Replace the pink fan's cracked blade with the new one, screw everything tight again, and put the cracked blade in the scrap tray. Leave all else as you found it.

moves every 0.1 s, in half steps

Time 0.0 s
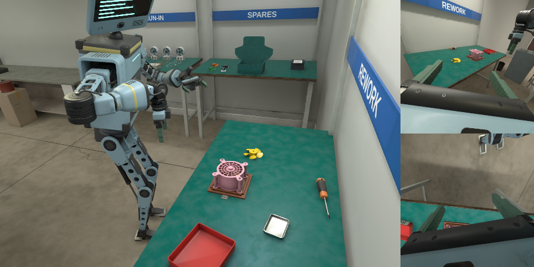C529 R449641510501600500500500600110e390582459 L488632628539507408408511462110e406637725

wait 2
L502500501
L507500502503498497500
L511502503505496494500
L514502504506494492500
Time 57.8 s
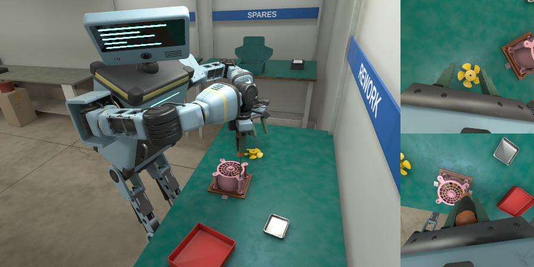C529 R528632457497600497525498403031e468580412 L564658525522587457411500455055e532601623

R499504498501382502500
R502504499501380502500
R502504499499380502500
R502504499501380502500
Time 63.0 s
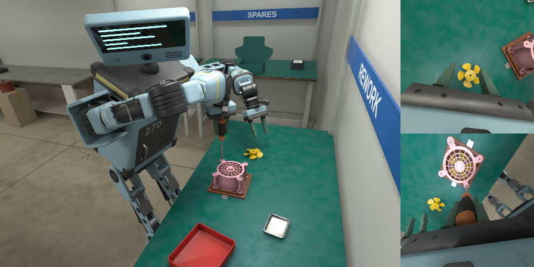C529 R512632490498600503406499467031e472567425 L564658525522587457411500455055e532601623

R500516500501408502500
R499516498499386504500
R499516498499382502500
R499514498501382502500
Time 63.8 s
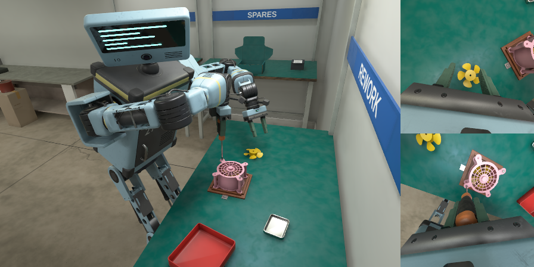C529 R512632490498600497537498407030e475576425 L564658525522587457411500455055e532601623

R501514498499382504500e501514498
R501514498499380502500
R501514498499380502500
R502514499499380502500
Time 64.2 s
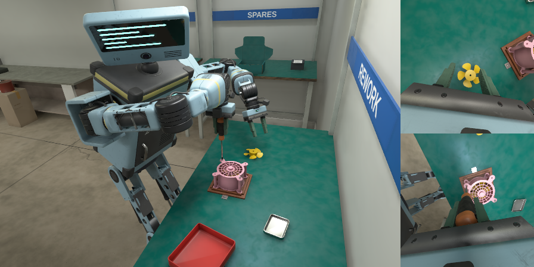C529 R512632490501600496595498469030e475578425 L564658525522587457411500455055e532601623

R502514499499382502500
R502514499499382502500
R502514499501380502500
R502514499501380502500
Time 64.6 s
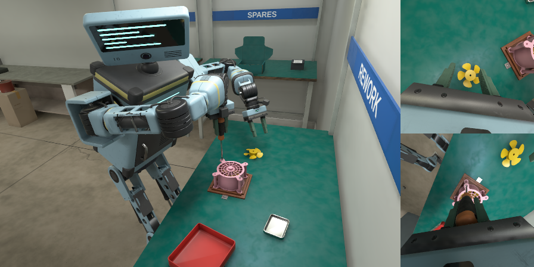C529 R512632490503600497585498552030e475581424 L564658525522587457411500455055e532601623

R502514499501380502500
R502514501501380502500
R502514501501382502500
R501514502501382502500
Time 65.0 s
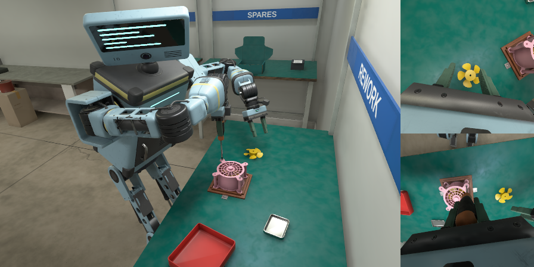C529 R513632490504600501515499599030e475584422 L564658525522587457411500455055e532601623

R501514502501388502500
R501514502501428502500
hold
hold
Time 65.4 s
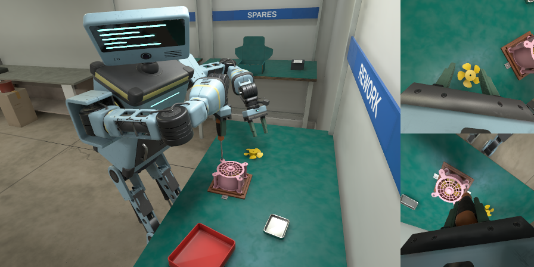C529 R513632490503600502463499593030e475586422 L564658525522587457411500455055e532601623

R501514502502498499500
hold
R500512500
R500502500
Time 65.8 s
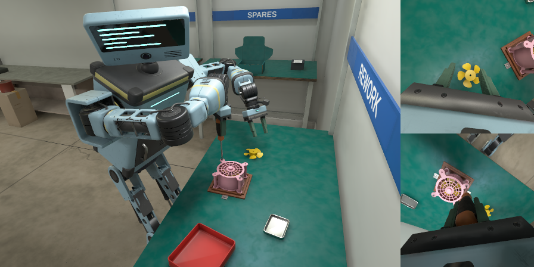C529 R513632490503600502463499593030e475586422 L564658525522587457411500455055e532601623

R500492500501508502500
R502488499500548500500
R500492500501592498500
R499498498501612498500e499480502
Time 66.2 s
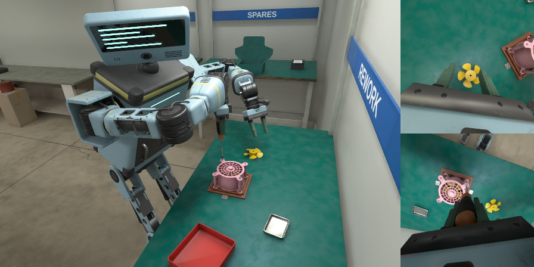C529 R513631490504600501496499600030e475584422 L564658525522587457411500455055e532601623

R499500498502616499500
R499500498502618499500
R499500498499618498500
R499500498499618498500
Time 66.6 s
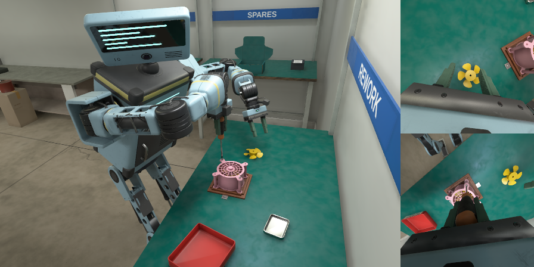C529 R513631490503600498574499568030e475581423 L564658525522587457411500455055e532601623

R500500500499618498500
R500500500501618498500
R498500501501618498500e497480505
R498500499501616498500
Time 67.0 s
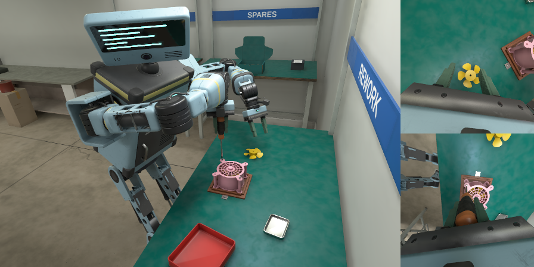C529 R512631490501600497599499487030e475577424 L564658525522587457411500455055e532601623

R500498500499616498500
R500502500500618500500
R501500502501618498500
R498500501501618498500e494476502
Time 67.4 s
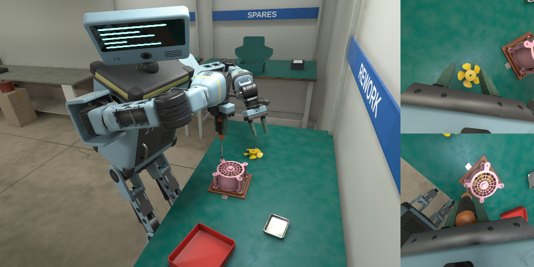C529 R512631490498600497554499416030e475574425 L564658525522587457411500455055e532601623

R498500501499618498500
R500498500499618498500
R502498501501618498500
R502500499501618498500
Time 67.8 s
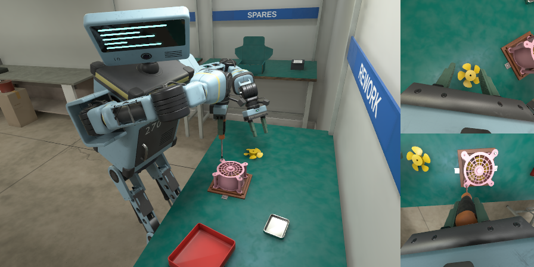C529 R512631490497600500471499404030e473569426 L564658525522587457411500455055e532601623

R500502500501616498500
R500500500501616498500
R502500499500610500500
R501508502500570500500
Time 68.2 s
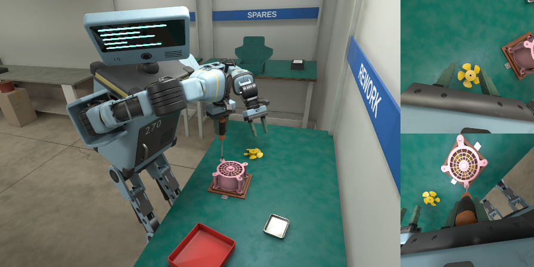C529 R512631490498600503409499458030e471564426 L564658525522587457411500455055e532601623

R501516502500518500500
R500512500500456500500
R499508498501408502500e508520498
R499508498499386502500
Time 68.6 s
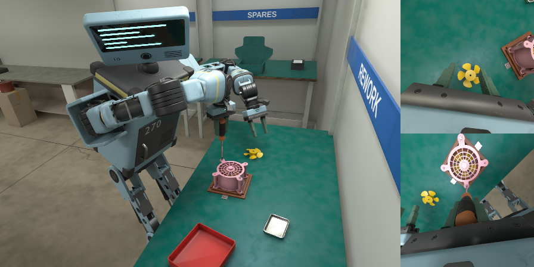C529 R512632490497600502420499440030e472566426 L564658525522587457411500455055e532601623

R498508501499380502500
R498508499499380502500
R499508498501380502500
R499508498501380504500
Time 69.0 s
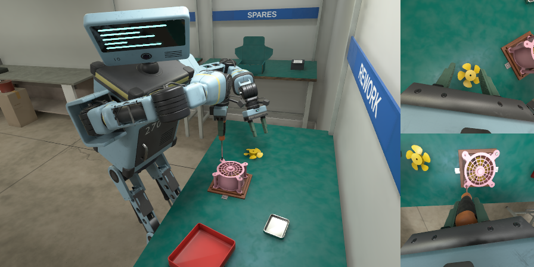C529 R512632490497600499494499400030e474571426 L564658525522587457411500455055e532601623

R499508498499380502500
R499508498499380502500
R499508498499380502500
R499508498499380504500
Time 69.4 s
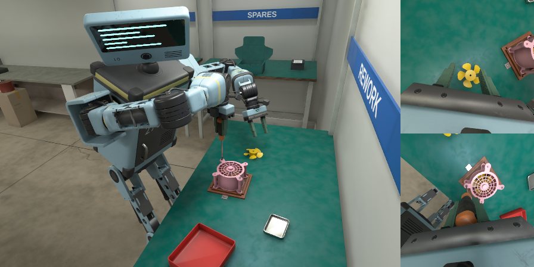C529 R512632490499600497573498431030e475575425 L564658525522587457411500455055e532601623

R499508498499380504500
R499508498499380504500
R499508498499380504500e500514494
R499510498499378504500
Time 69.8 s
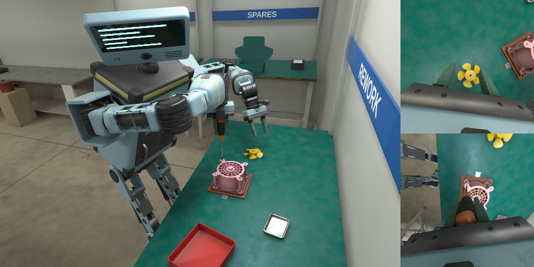C529 R512632490502600497599498511030e475578424 L564658525522587457411500455055e532601623

R500510500499380502500
R500510500499380502500
R502510499499380504500
R502510499499380504500
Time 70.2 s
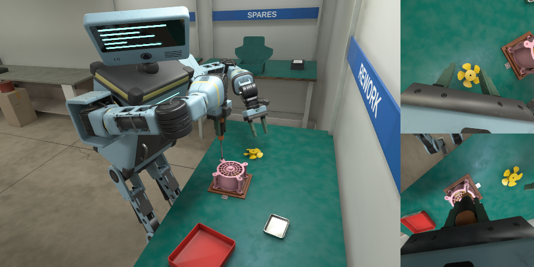C529 R512632490504600499556499583030e475582423 L564658525522587457411500455055e532601623

R500510500499380502500
R500510500501378502500
R500510500501388502500
R500510500501428502500
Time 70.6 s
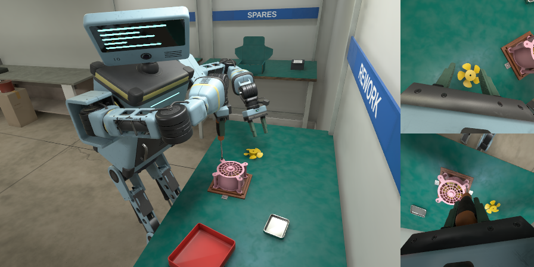C529 R513632490503600502475499597030e475585422 L564658525522587457411500455055e532601623

hold
hold
hold
R500500500
R501492502500506500500
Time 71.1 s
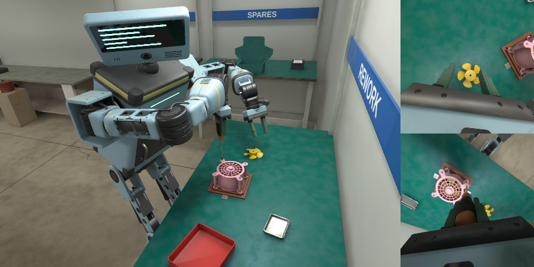C529 R513632490503600502463499593030e475585422 L564658525522587457411500455055e532601623

R500490500500546500500
R500492500500590500500e500480506
R499498498499612498500e500480506
R499500498499618498500
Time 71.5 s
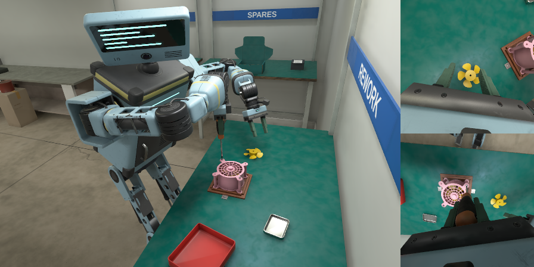C529 R513631490503600500517499599030e475582423 L564658525522587457411500455055e532601623

R499500498501618498500
R499500498501618498500e497478503
R499500498501616498500
R500498500499616498500
